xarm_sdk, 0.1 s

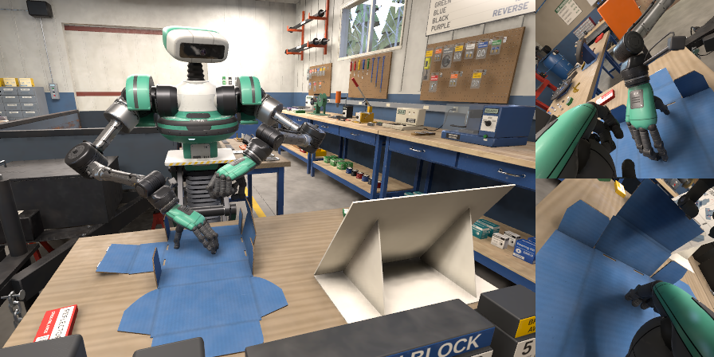R 465 -31 815, 2 3 -100, 32 95 3, 96, tips 16 -11 123, 21 106 124, 4 104 125, -12 107 121, -28 103 103. L 482 61 953, 3 -14 -99, -28 95 -15, 17, tips 17 -24 106, 17 -70 108, 6 -44 76, -10 -40 66, -21 -39 58. Base. Camera 1259 -1 1252, -93 22 -29, 23 97 0
right.set_servo_cartesian([465.1, -30.7, 815.2, 178.3, 0.6, 161.2])
right.set_gripper_position(850)
right.move_thumb(15.8, -11.2, 122.6)
right.move_index(20.9, 105.6, 124.0)
right.move_middle(3.7, 104.0, 125.2)
right.move_ring(-12.5, 106.9, 121.3)
right.move_little(-27.7, 103.2, 102.9)
left.set_servo_cartesian([481.6, 60.5, 952.8, -171.4, -0.5, -163.6])
left.set_gripper_position(154)
left.move_thumb(16.9, -24.3, 106.3)
left.move_index(17.0, -69.5, 107.5)
left.move_middle(6.0, -43.9, 76.2)
left.move_ring(-9.8, -39.7, 65.5)
left.move_little(-21.2, -39.1, 57.7)
base.move(0.0, 0.0, 0.0)

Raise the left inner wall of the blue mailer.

right.set_servo_cartesian([461.3, -36.1, 802.9, 180.3, -0.2, 161.3])
right.set_gripper_position(759)
right.move_thumb(18.6, -7.4, 123.5)
right.move_index(20.9, 105.5, 124.1)
right.move_middle(5.0, 93.2, 127.3)
right.move_ring(-12.4, 107.1, 121.2)
right.move_little(-27.9, 104.8, 102.5)
left.set_servo_cartesian([484.3, 51.4, 975.6, -170.5, -0.5, -162.6])
left.set_gripper_position(171)
left.move_thumb(17.0, -22.3, 106.3)
left.move_index(17.0, -71.5, 107.5)
left.move_middle(6.3, -43.9, 74.2)
left.move_ring(-9.9, -40.0, 64.8)
left.move_little(-21.3, -39.2, 59.0)
base.move(0.0, 0.1, 0.0)
